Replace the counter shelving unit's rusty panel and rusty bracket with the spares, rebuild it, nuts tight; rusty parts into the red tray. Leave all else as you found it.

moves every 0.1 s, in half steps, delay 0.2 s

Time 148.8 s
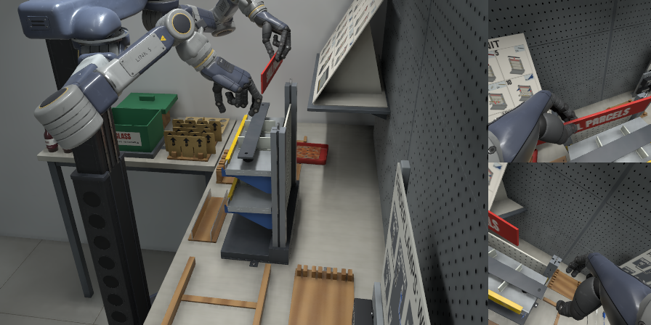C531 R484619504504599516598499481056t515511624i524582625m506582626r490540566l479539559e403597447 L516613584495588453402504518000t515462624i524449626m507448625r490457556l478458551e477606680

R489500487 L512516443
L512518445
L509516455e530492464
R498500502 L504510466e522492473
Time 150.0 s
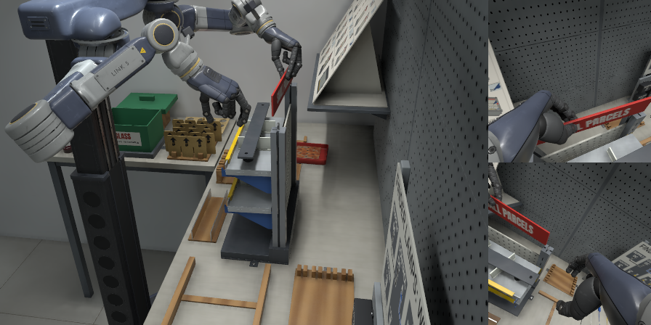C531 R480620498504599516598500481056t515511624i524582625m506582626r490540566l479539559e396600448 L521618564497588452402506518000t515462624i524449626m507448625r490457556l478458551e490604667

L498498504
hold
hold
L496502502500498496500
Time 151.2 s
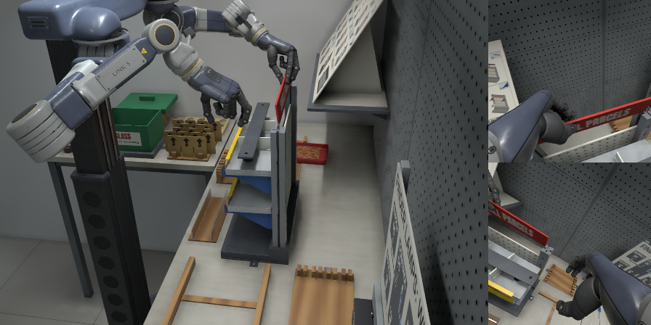C531 R481620498504599516598500481056t515511624i524582625m506582626r490540566l479539559e396600448 L520622564511588454402518511000t514462624i524449625m507448625r490457556l478458551e490607666

hold
L498502502498500500500
L498504502
L498506502
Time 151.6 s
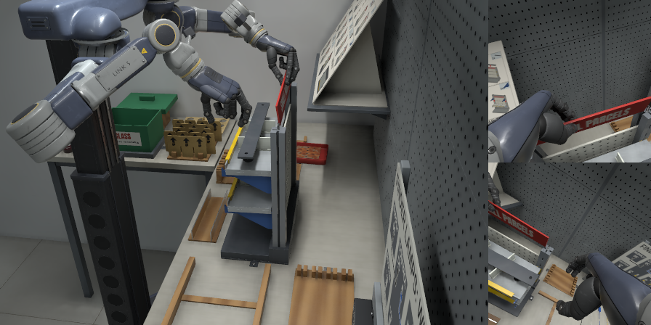C531 R481620498504599516598500481056t515511624i524582625m506582626r490540566l479539559e396600448 L520623564512588454402519511000t515462624i524449626m507448625r490457556l478458551e490607666

L498508502
L496506502
L496502502500502498500
L496500502
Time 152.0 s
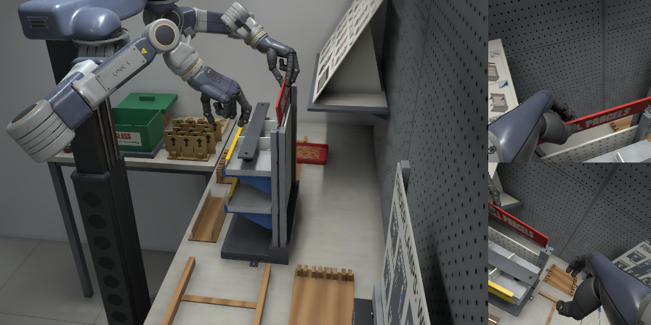C531 R481620498504599516598500481056t515511624i524582625m506582626r490540566l479539559e396600448 L520625564512588454402519511000t515462624i524449626m507448625r490457556l478458551e489609666

L496500504500502500500
L496500504
L498502502
L498502498
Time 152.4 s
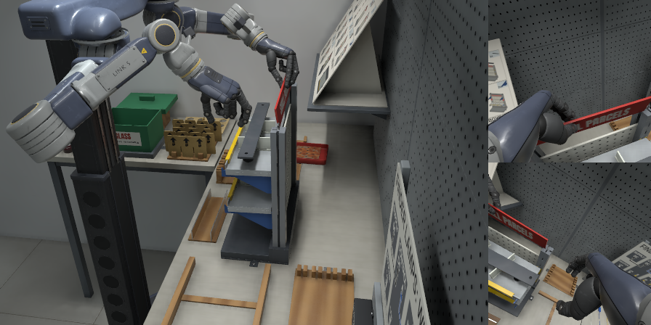C531 R481620498504599516598500481056t515511624i524582625m506582626r490540566l479539559e396600448 L520625564512588454403519512000t515462624i524449626m507448625r490457556l478458551e489609667

L498502498498498500500
L498504500
L498504502498500500500e496500504
L496500502498498500500
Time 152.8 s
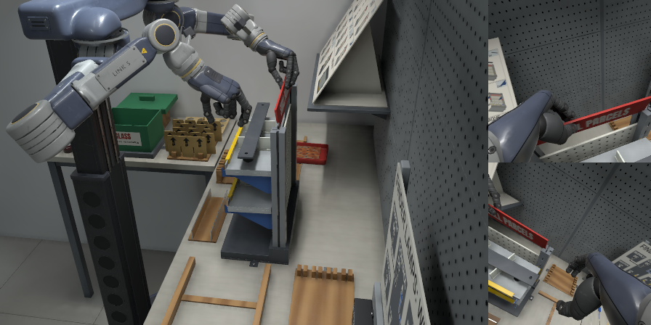C531 R481620498504599516598500481056t515511624i524582625m506582626r490540566l479539559e396600448 L520626564512588453403519512000t515462624i524449626m507448625r490457556l478458551e489610667

L494500504
L494500504498498500500
L494498504498498500500
L494498502
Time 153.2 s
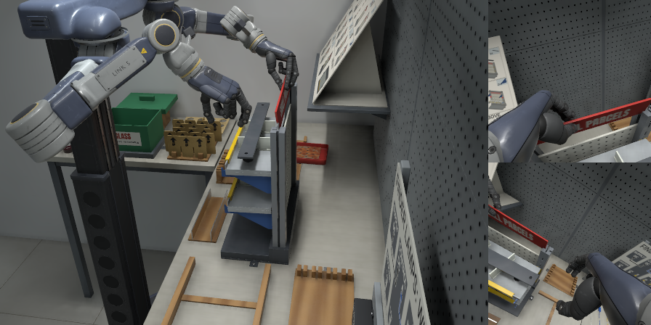C531 R481620498504599516598500481056t515511624i524582625m506582626r490540566l479539559e396600448 L520626564512587453402519510000t515462624i524449626m507448625r490457556l478458551e488610667

L496500502500498502500
L502502502501500510500
L506504500501502516500
L510504501501502518500
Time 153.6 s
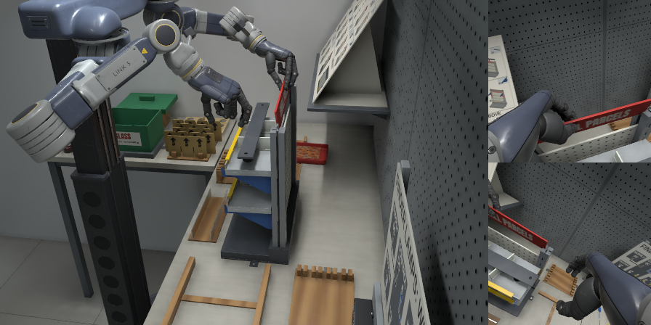C531 R481620498504599516598500481056t515511624i524582625m506582626r490540566l479539559e396600448 L520627564511587453402518509000t515462624i524449626m507448625r490457556l478458551e489610666

L510506501503502518500
L506504502501502512500
L500500502500500504500
hold
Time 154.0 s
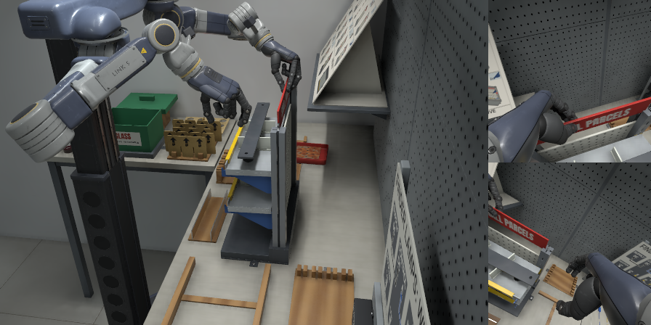C531 R481620498504599516598500481056t515511624i524582625m506582626r490540566l479539559e396600448 L521628564499589454401504511000t515462624i524449626m507448625r490457556l478458551e490609666

hold
L498498502
L498502502
L498516502e496506506
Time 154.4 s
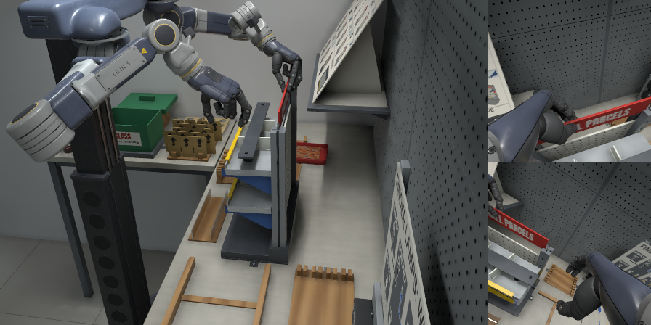C531 R481620498504599516598500481056t515511624i524582625m506582626r490540566l479539559e396600448 L521628564498589454401504511000t515462624i524449626m507448625r490457556l478458551e490609665

L498530502e491514507
L498538502e490522503
L498538504
L500530504
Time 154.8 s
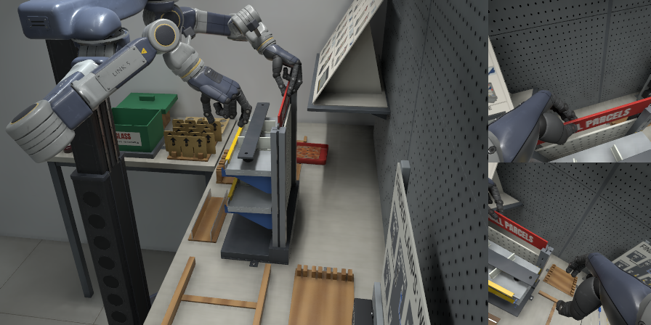C531 R481620498504599516598500481056t515511624i524582625m506582626r490540566l479539559e396600448 L521633564498589454401504511000t515462624i524449626m507448625r490457556l478458551e488612666

L498522502
L498516502
R498500502 L498512502
L498506502
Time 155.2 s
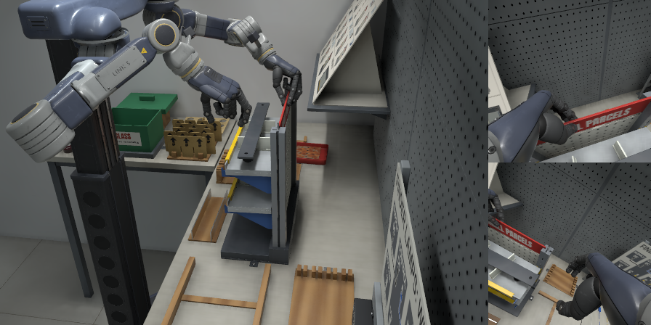C531 R481620498504599516598499481056t515511624i524582625m506582626r490540566l479539559e396600448 L521639564498589454401504511000t515462624i524449626m507448625r490457556l478458551e486616667

hold
hold
Lt510456472m497523485
hold
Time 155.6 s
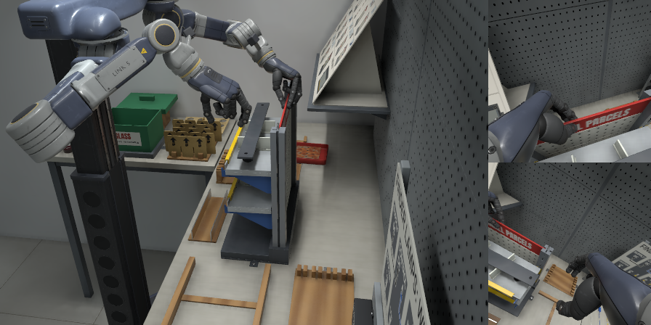C531 R480620498504599516598500481056t515511624i524582625m506582626r490540566l479539559e396600448 L522640564499589454401504511000t515462624i524449626m507448625r490457556l478458551e486616667

hold
Lt507463481i494523488m498519489
Lt503485495i498509496m499508496
Lt500501500i500499500m500499500
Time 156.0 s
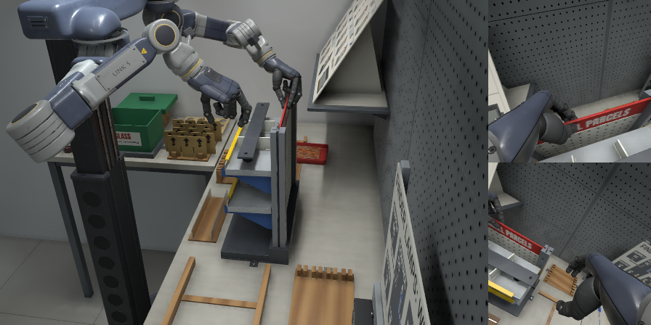C531 R480620498504599516598500481056t515511624i524582625m506582626r490540566l479539559e396600448 L521640564498589454401504511000t515462624i523449626m506448625r490457556l478458551e486616667

Lt500502500i500498500m500498500
Lt500502500i500497500m500497500
Lt500503500i500497500m500497500
Lt500510500i500487500m500488500r500502503l500500502
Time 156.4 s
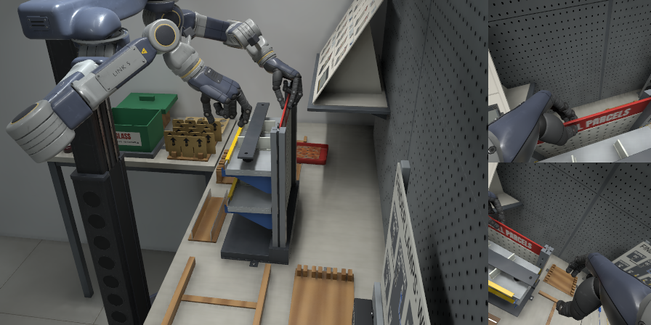C531 R481620498504599516598500481056t515511624i524582625m506582626r490540566l479539559e396600448 L522641564498589454401504511004t515465625i524447626m506445626r490457556l478458551e486616667

Li500489500m500490500r500502506l501502505
Lt500504500r500502506l501503504
Lr500500503l500502504
L498496502r500500502l500500503
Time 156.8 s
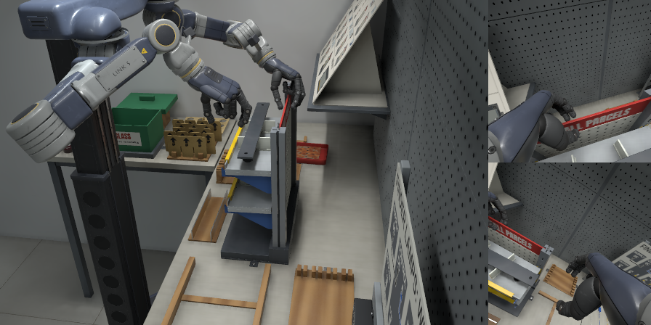C531 R481620498504599516598500481056t515511624i524582625m506582626r490540566l479539559e396600448 L522641564498589454401504511023t515474625i524435626m506435626r490460561l479460555e486616667

L499484508t500499500r500500502
L499470518t500502500i500498500m500498500r500500502
L494456530504500500500t500510500i500489500m500489500r500500502l500500501e501464518
L488448535508502499500t500516500i500484500m500484500r500500502e501454522
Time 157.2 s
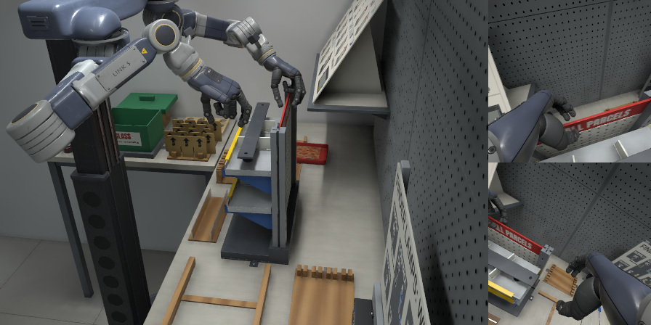C531 R481620498504599516598500481056t515511624i524582625m506582626r490540566l479539559e396600448 L522637566498589454401504511023t515473625i524434626m506434626r490460564l478460558e486615668

L473460540516502497500e501454520
R498500504 L459478545526502498500l501501501e505446510
R503506516498500500500 L449490545534504496500
R510514531494500500500 L447496543536504496500
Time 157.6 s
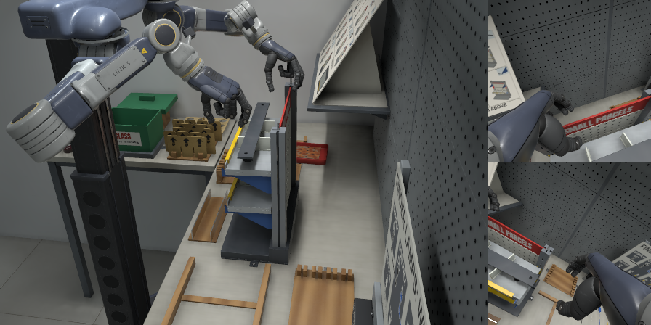C531 R481620498504599516598500481056t515511624i524582625m506582626r490540566l479539559e397600448 L517629575499594465401504512054t515488625i524419626m506419626r490460566l478461559e486604672

R517524547490500499500 L447502543536504496500
R522530562488500501500 L449512543536504496500
R526532568488500501500e610460501 L464542534528504498500e509480491
R526534568488498499500e620464510 L479572521516502499500e500506496
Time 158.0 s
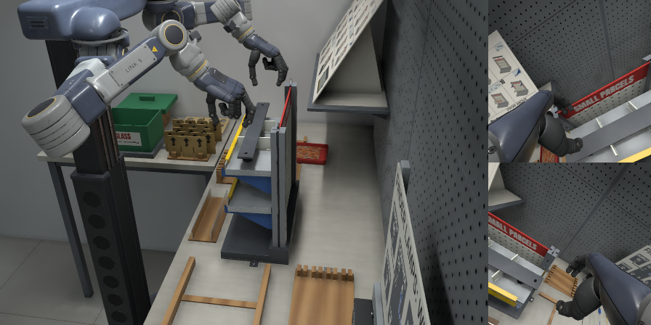C531 R484625507503599510598499481056t515511624i524582625m506582626r490540566l479539559e411595446 L505630585502600492401504516055t515488625i524418626m506418626r490460566l479461560e489594671

R524538566488498499500e617476522 L487570509508502501500
R520542561490500499500e612490532 L494550504
R515546553494500500500e592502534 L498526502
R511550543496500500500
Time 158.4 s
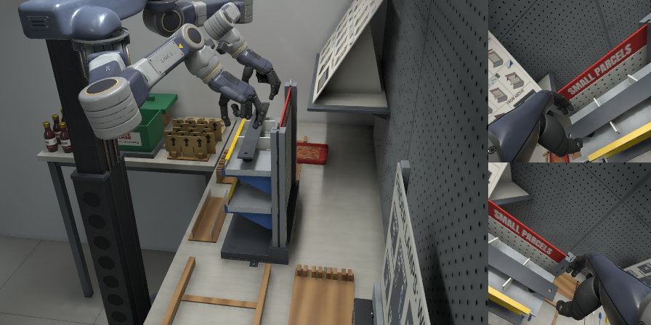C531 R490634521503600501598498482056t515511624i524582625m506582626r490540566l479539559e436590451 L503644588502600500402502518055t515488625i524418626m506418626r490460566l479461560e489596671

R506548530
R501540520
R499522510 L496498498
hold
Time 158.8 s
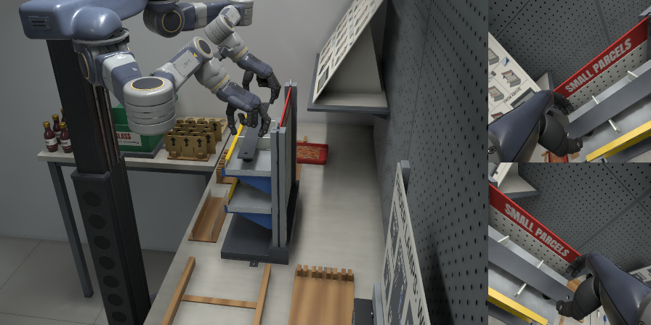C531 R493644528503600499598497482056t515511624i524582625m506582626r490540566l479539559e448594456 L503645588502600500402502518055t515488625i524418626m506418626r490460566l479461560e488597671

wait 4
R496498500
hold
hold
R498510500 L498510500
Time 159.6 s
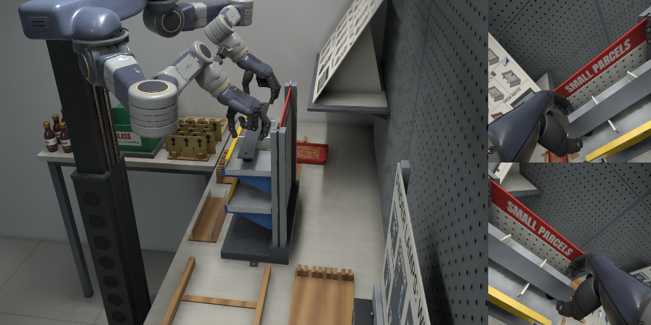C531 R493645528503600499598497482056t515511624i524582625m506582626r490540566l479539559e448594456 L503645588502600500402502518055t515488625i524418626m506418626r490460566l479461560e488597671

R498520500 L498520500
R498526502500500502500 L498526500500498500500
R498528502e502508502 L498528500
R498528502500498502500 L498528500500500502500
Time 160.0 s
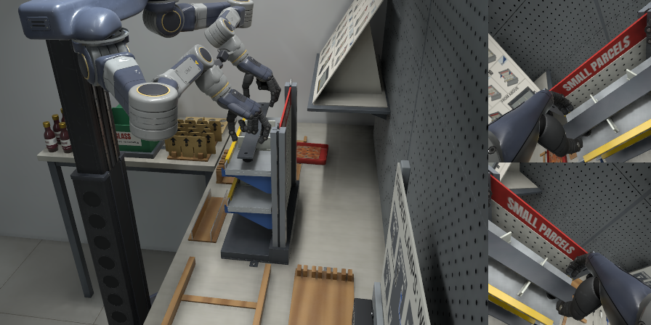C531 R493649528502600499598498482056t515511624i524582625m506582626r490540566l479539559e448596457 L503649588502600500402502517055t515488625i524418626m506418626r490460566l479461560e488599671

R498524502 L498524500
L498514500
R496502500
R496500500
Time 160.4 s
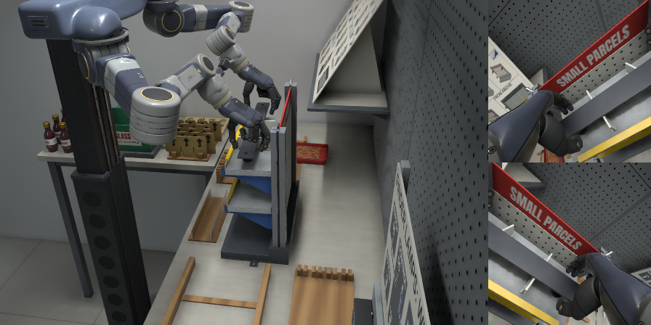C531 R493654529501600499599499483056t515511624i524582625m506582626r490540566l479539559e448598457 L503654588501600500402501517055t515488625i524418626m506418626r490460566l479461560e488602671

hold
Rt500506500i500496500m500495500 Lt500494500i500504500m500505500
Rt500512500i500488500m500488500 Lt500493500i500512500m500512500
Rt500508500i500491500m500492500 Lt500494500
Rt500513498i499495499m500495498r500500499 Lt500495500
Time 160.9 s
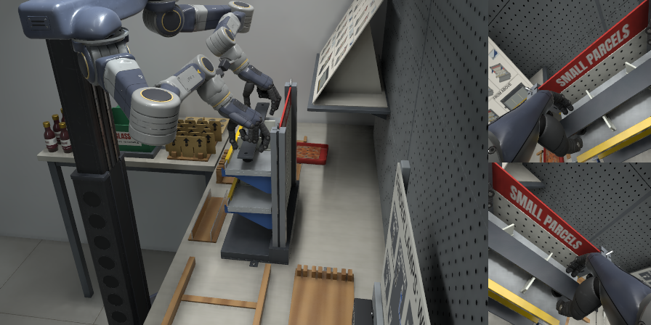C531 R493654529501600499599499483050t515514624i524580625m506579626r490540566l479539559e448598457 L503654588501600500402501517050t515485625i524421626m506421626r490460566l479461560e488602671

Rt502529492i499488497m500487495r500500497l500500498 Lt500496500
Rt505544482i498479494m499479492 Lt501492499i499505499m500505499
Rt505544480i498477493m499477491r500500497l501500497 Lt502478495i498512497m499512496r500500497l500500498
Rt505542481i497476493m499476491r500500497 Lt503468490i498518495m499516493
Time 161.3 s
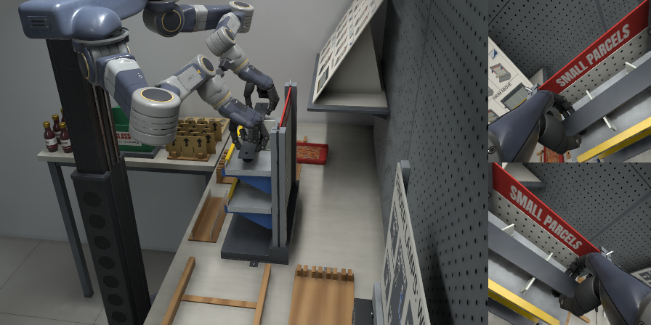C531 R493654529501600499599499483034t515524624i524573625m506573625r490540564l479539558e448598457 L503654588501600500402501517038t515482625i524429626m506429626r490460566l479461560e488602671

Rt504538484i498479494m499478492l501501498 Lt502474493i498514496m499513495r500500497l501500497
Rt503532488i498483496m499482494r500500497l500500498 Lt501479495i499512497m500510496r500500497
Rt503526492i499487497m500486496l500500498 Lt501483496i499509498m500508497r500500497l501499497
Rt502520495i499490498m500489497r500501497l500500498 Lt501487497i499507498m500506498r500500497
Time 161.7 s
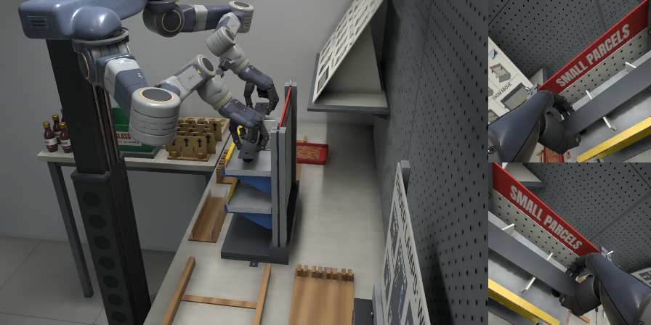C531 R493654529501600499599499483034t515524624i524572625m506573625r490540561l479540555e448598457 L503654588501600500402501517034t515480625i523431625m506431625r490460563l479461557e488602671

Rt501515497i499492499m500491498l500501498 Lt500490498i499506499m500505499r500500497l500500498
R498496500t501510498i499495500m500494499r500501498l500501498 L496496502t500491499i500505499m500504499r500499497l500500498
R498482500t501510498i499495499r500501498 L498482502t500488498i500506499m500505498l500500498
R498466500t501511498m500493498l500501499 L498466500t500487498m500506498l500499498
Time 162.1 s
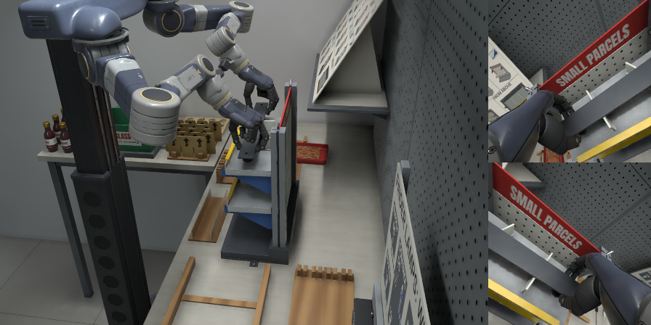C531 R493654529501600499599499483035t515522624i524573625m506573625r490541558l478540552e448598457 L503654588501600500402501517036t515481624i523430625m506431625r491460559l479461554e488602671

R496446502500502500500t501514497i500493499m499492498r500501499 L498446500r499499499e508466497
R496432502t501518496i499492499m499490497r499502499e506460498 L498432500r499499499l500499499
R496428502t502520495i499491498 L498426500500502500500
R498426500t502519495 L498428500
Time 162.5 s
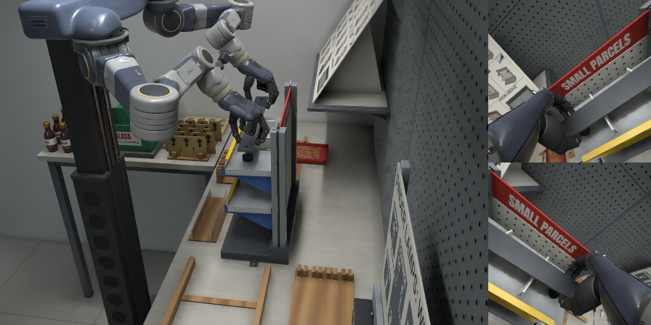C531 R492645529501600500598499482035t515522624i524572625m506572626r490542556l478541551e449592457 L503645588501600500401501517035t515481624i524431626m506431625r490459557l479460552e489596670

R504428500500502500500t502518495 L506430498m500505498r500499499l500499499
R518434497i499492498m500491497 L520434497
R547456493e506476506 L547456493e504476496
R569480489t502521495i499491498m500490497 L571480489e504490494
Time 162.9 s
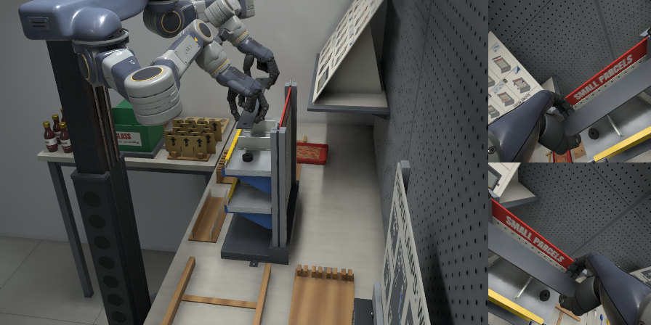C531 R493629529501600499598499482035t515522624i523572625m506572625r490543556l478542551e450586457 L505629587501600500402501518035t515481624i524431626m507430625r490458556l478459551e490589669

R571498487t502524494i499489498m500488497 L573496487500502500500e507504492
R561506490t502525493m499488496 L561506490e507510490
R543510493t502524493 L543512493e504506494
R526510496t502522494 L526512496e504508494
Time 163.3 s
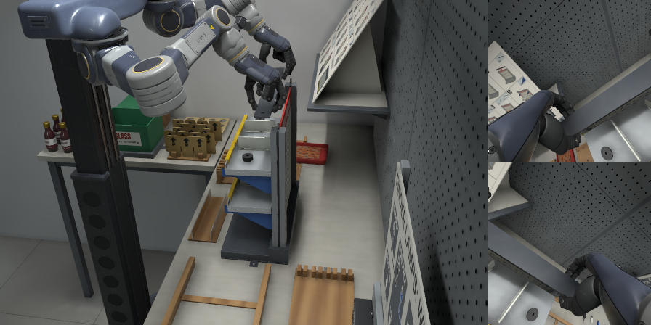C531 R508626526500600499598500482035t515523624i523572625m507572626r490543556l478542551e452584459 L519625585500600500402500519035t515481624i524430626m507430625r490458556l478458551e491589668

R510506497t502521495i499490498m500489497 L510506499e502508496
Rm500490497
Rt502520495i500491498
Rt502519495i500492498m500491497
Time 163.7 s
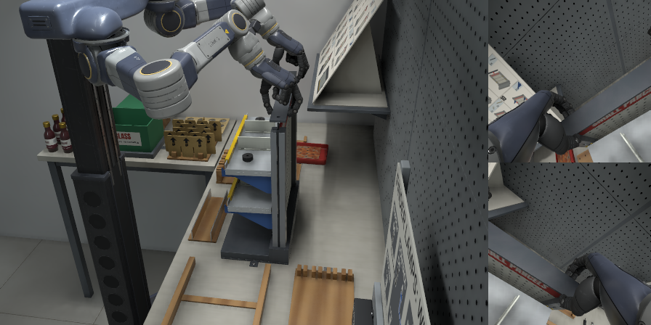C531 R513628525501600499598499482035t515522624i523572625m506572625r490543556l478542551e452586459 L525628584501600500402501519035t515481624i524430626m507430625r490458556l478458551e492590667

Rt502518496
R498504500500502500500t501517496i499493498 L502504498
R498510500500504500500 L502510498500502498500
R498512500t502519495i499492498 L500512500
